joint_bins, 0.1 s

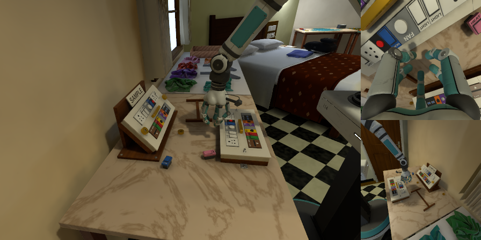R joints 18 30 114 3 31 -24, 535 -146 864, 8 0 -100, 99 7 8, 42, tips 0 -29 147, 27 -9 147, 17 23 146, -17 23 147, -27 -9 146. Torso joints 669. Base. Camera 541 583 1294, 17 -84 -51, -99 -17 -5

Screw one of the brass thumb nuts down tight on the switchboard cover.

124 144 104 125 140 130 68 128 128 128 128 128 128 128 128 128 128 128 128 128 128 128 128 128 128 128
